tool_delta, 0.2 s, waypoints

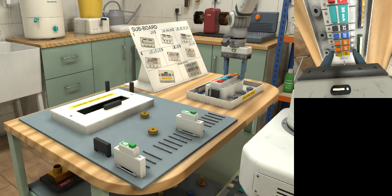R 363 303 1127, 0 100 -1, -73 1 68, 62. Base. Camera 373, 0 34 94, 100 1 0

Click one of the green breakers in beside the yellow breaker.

R500500498500500500500 B500500500
